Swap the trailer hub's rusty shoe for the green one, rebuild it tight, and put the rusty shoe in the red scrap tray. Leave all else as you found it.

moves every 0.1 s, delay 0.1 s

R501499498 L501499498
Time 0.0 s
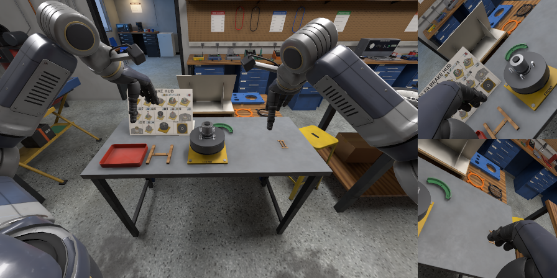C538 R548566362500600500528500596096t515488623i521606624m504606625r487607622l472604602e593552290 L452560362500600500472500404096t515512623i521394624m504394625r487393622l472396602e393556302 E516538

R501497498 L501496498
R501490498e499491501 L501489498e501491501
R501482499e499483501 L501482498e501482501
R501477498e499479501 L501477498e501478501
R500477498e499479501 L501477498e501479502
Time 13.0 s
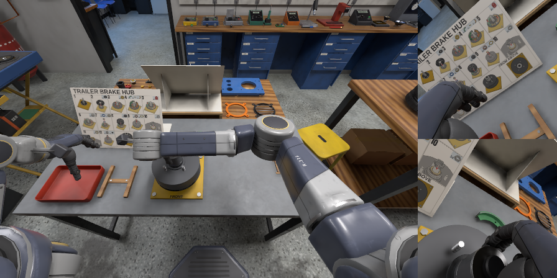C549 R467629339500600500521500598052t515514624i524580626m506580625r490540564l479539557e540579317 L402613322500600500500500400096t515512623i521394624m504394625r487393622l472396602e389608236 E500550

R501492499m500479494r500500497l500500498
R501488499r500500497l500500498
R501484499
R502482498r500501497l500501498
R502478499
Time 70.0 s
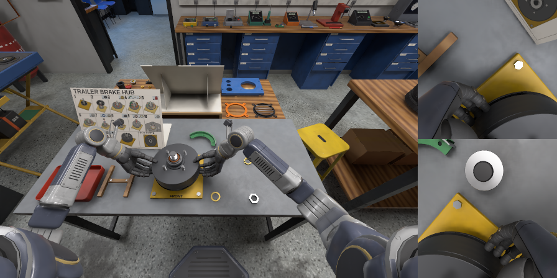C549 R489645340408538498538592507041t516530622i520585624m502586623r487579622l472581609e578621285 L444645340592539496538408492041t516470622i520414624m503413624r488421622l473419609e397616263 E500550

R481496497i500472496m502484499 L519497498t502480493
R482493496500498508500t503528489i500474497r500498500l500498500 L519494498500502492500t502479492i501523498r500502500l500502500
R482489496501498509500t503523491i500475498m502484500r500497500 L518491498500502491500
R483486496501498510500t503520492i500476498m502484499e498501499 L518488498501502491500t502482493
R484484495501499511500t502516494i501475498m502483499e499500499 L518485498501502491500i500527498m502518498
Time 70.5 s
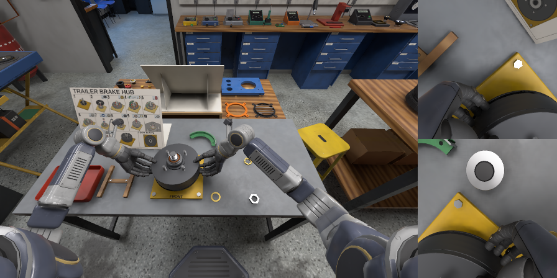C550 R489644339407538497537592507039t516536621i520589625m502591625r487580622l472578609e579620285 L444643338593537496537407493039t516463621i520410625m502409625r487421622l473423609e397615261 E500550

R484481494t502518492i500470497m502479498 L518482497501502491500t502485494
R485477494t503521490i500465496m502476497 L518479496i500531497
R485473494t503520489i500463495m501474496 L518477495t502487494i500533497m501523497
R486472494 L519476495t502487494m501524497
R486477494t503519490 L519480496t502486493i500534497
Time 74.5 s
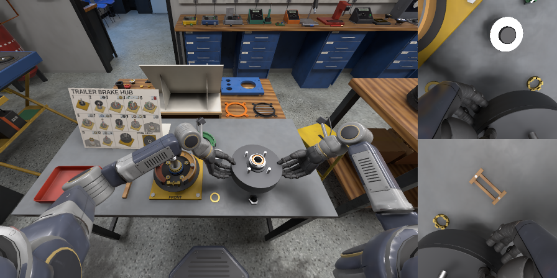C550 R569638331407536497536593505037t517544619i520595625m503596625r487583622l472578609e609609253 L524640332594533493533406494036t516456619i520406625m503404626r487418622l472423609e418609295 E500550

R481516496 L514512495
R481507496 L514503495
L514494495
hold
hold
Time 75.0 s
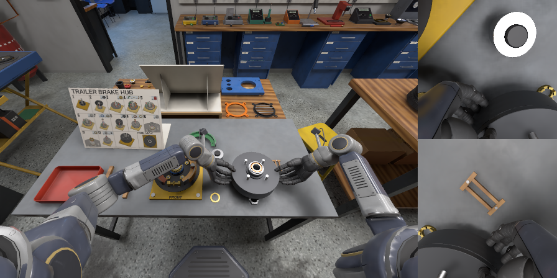C550 R570650331407536497536593506037t517544619i520595625m503596625r487583622l472578609e606613251 L525651332594533493533406494036t516456619i520406625m503404626r487418622l472423609e419613292 E500550

R480498497e497503503 L511494496
R479504498 L508500497
R481506498 L508503496
R485504497 L508501496
R487503497501499504500 L508499496502500496500
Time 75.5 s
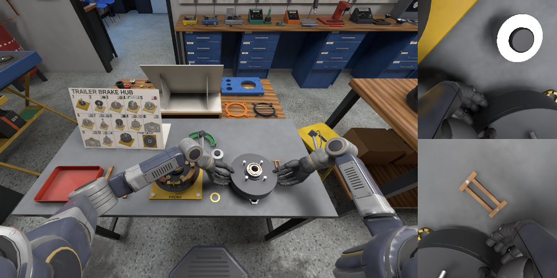C550 R569654331407536496535593506037t517544619i520595625m503596625r487582622l472578609e606613251 L524655332594533493532406494036t516456619i520406625m503404626r487418622l472423609e419615290 E500550

R488502497501499502500 L507498496502500498500
R489503497501499501500 L506501497501500499500
R490505498501499500500t501515493i500472498m501482498r501497500 L506504497500500500500t501484493i500527498m501518498r500502500e504499504
R490504498t500507498i500492501m500495500r500501500 L506503497t500492497i500507500m501504499r500499500e504499504
Rt500502500i500503500m500503500r500504500l500501500 Lt500497499i500495500m500495500r500496500l500499500
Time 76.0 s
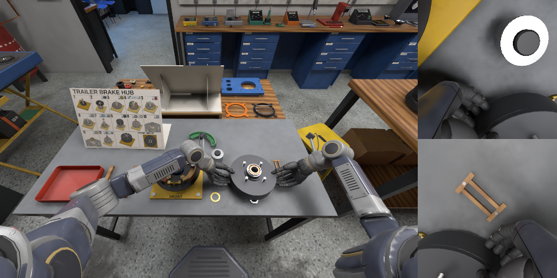C549 R570658333408538497538592507037t518540620i520591625m503591626r487577622l472578609e605614253 L524658333593535494535407492037t517463620i520411625m502410626r487424622l472423609e421615292 E500550

Rt499501500i500505500m500505500r499505500l500503500 L506503497t500498499i500494500m500494500r500495500l500497500
Rt499499500i500505499m500506500r499505500l500504500 Lt499500500i500494500m500493501r500494500l500496500
Rt499498500i500505500m500506500r500505500l500505500 L505503497t500501500i500494500m500494500r500495500l500495500
Rt498481503i500503500m501506500r501505500l500509500 Lt498518503i501495500m501491500r500495500l500491500
Rt498468504i500501501m502506500r501504500 Lt498530503i501498500m501489499l500493500
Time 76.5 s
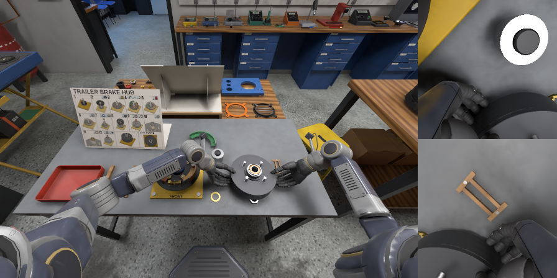C549 R569658333408539497538592507048t517536620i521599624m502597626r487585622l472583609e606615254 L525658334593535494535407492046t517465620i520402625m502407626r487416622l472417609e421615293 E500550

Rt498471503m502507499 Lt498528503i501502500m502488499
Rt499486501i501498501m502508499r500500499 Lt499513501i500505500m502487499l500499500
Rt500498500i501497501r500499500 Li500506501m502486499
Ri500496501m502508499 Li500507501m501485499
Rt500501500i500495501 Li500507501m501484498
Ri500494501m502509499 Li500508501m501484498
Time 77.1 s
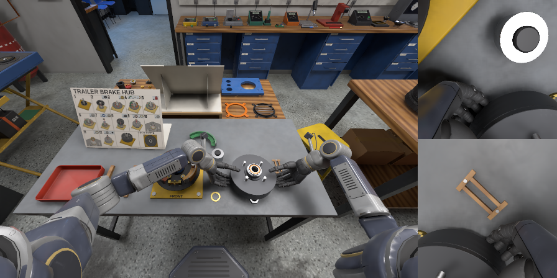C549 R569658333408539496539592507077t515508624i521600625m504599626r487587622l472589609e606614254 L525658334593536494535407492075t515493624i521403625m504404626r487413622l472411609e422614294 E500550

Li500509501m501483497
Ri500494501m502510499
Ri500493501 Li500510501m501482496
Rm502511498 Li499511501m501481496
Ri499492501 Li499512501
Rm502511498r500500499 Li499513501m501480495
Ri499491502m502512498 Lm501479495
Li500514501m501478495
Ri499490502m502513497
Rr500500501 Li500515501m501477494
Ri499489502 Li499516501m501476494
Ri500488502m502513497 Li499517501
Rm503514497 Lm501475493
Ri500487502 Li500518501
Li500519501m502474492
Rm502515497 Lm502473492
Ri499486502 Li499520501
Li499521501m501472492
Ri499485501m502516496
Rr501499499 Li499522501m501471491
Ri499484502 Li499523501
Ri499484502m502517496 Lm501470491
Li499524501m501470490
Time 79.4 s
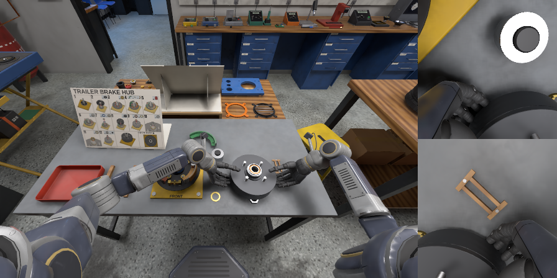C549 R569658333408539496539592506077t515508624i521600625m504600626r488587621l472589609e606614254 L526658334593536494535407493075t515493624i521404625m504402626r487413622l472411609e422614294 E500550

Ri499483502
Rr500499501 Li500525501m502469490
Ri499482502m502518495
Rr499500501 Li500526500
Ri499482502m502519495 Li499526500m501469489
Ri499481502 Li499527500
Rr500499500
Ri499480503m502520495
Li499527499
Li499528499
Ri499479502
Rm502521494r500498500
Ri499478502
L502505498501501498500m501468489
R498503499501499501500r501498500 L499505498501501499500
R502504499501499499500i499477501m502522494 L496506498501501501500
R506504499501499498500r501500500 L493507498501501503500
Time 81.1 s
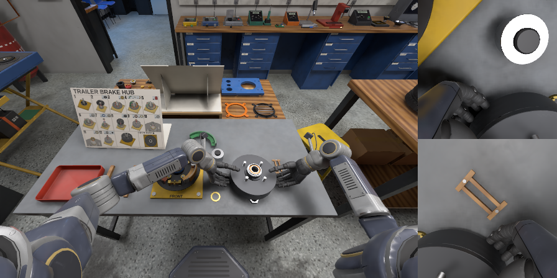C549 R569658333408540496540591506077t515508624i521599625m504600626r487586622l472589609e606614254 L525657334593537495536407493073t515493624i521410625m504401626r487413622l472411609e421614294 E500550

R508503499501499498500r500501500 L489505498500501503500
R511500499i500491500m501523493 L484503499500501502500i500517499
R513496499500500500500i500498500m500522493 L482499499i500505500m499471490
R510488499500500500500i501512500m499519494e507492499 L487492500i500487501m498475491
R505478499i501514499m498514496 L494481500i500482500m498479492e493492504
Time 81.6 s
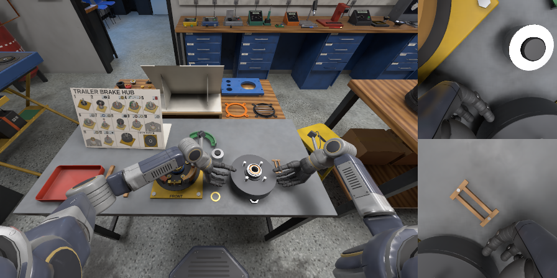C549 R574656333410544496543590507071t515508624i520578626m506608624r488586622l472589609e607613254 L520656333591541494540409491067t515493624i521431625m506392623r487413622l472411609e419613293 E500550

R501465499i501510499m498501500 L498467500m498488496e494487510
R499456498i500502499m499483505 L499456498i500495499m499508503e496484512
R499460497i500497499m500478505 L499460497i500499500m500522507e498485511
R499471498i500495500m500480503 L499471498m501524506e499489509
R499485499m500487501 L499485499m501523504
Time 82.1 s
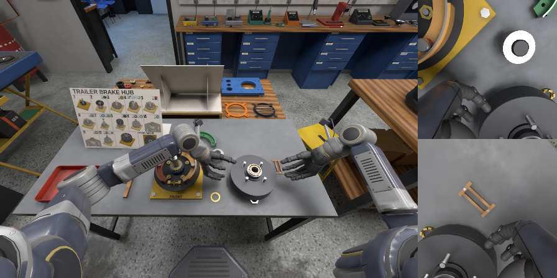C549 R575637332410544496544590507073t515508624i521589625m504603625r488586622l472589609e613605255 L519637333591541494541409492077t515493624i521414625m503388622r487413622l472411609e416605298 E500550

Rm500491500 Lm500516502
Rm500493500 Lm500512501
Rm500494500 Lm500508500
Rm500495500 Lm500506500
hold
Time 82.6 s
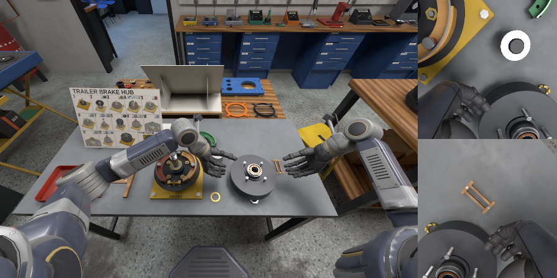C550 R575635332410543496543590507065t515508624i521586626m504589625r488586622l472589609e613605255 L518635333591541494540409492065t515493624i521414625m504411625r487413622l472411609e416605298 E500550

R498499499
L498500499
hold
R499500498
L499500499
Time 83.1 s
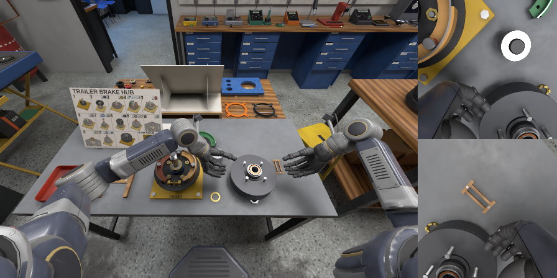C550 R575634332410543496543590507064t515508624i521586626m504586625r488586622l472589609e613605255 L518635333591541494540409492064t515493624i521414625m504413625r487413622l472411609e415605298 E500550

hold
Lt500501500i500499500m500501500
Lt500505501i499494501m500511498r500506499l501502500
Lt500512500i497487500m501532481r501527489l503519501
Lt500516499i495484498m502538463r502544466l506542488
R499499499 Lt501514498i496488497m502528459r502536451l506546465
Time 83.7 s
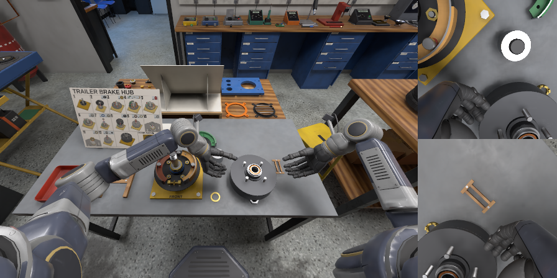C550 R575635332410543496543590507064t515508624i521586626m504586625r488586622l472589609e613605255 L518635333591541494540409492066t515498625i519406626m504429620r488424619l473417610e415605298 E500550

Lr501517459l503526454
Lt500503499l501507468
Li500499500m500501494r501500494l500499485
Lm500500495r501500498l501500497
Ll501500498
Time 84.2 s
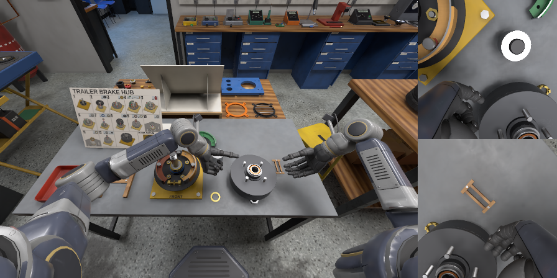C550 R575635332410543496543590507064t515508624i521586626m504586625r488586622l472589609e613605255 L518635333591541494540409492072t515512623i516394623m506457578r490460567l478461563e415605298 E500550

Ll500500498
Ll500500498
L499499499t500494502i499506502
L497490499501501500500t500485501i499517500
L495478498502503502500t500483498i500517498
L490473497504507505500t500488495i500512494
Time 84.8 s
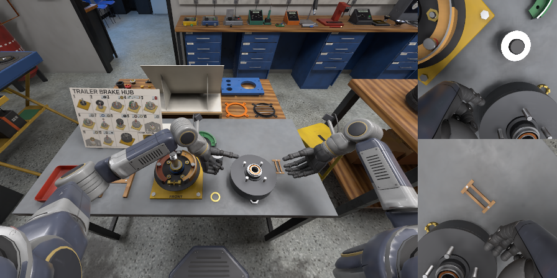C550 R575635332410543496543590507064t515508624i521586626m504586625r488586622l472589609e613605255 L518633333591541494540409491061t515505624i515402625m506457574r490460566l479461560e415604299 E500550

L485473496507511507500t500491489i501512483e493475512
L482479496509513508500t501490485i501511486
L481487496510513509500t501488488i501510491
L481492496509513509500t501487493i501509498
L481494496509514509500t501490498i501508500
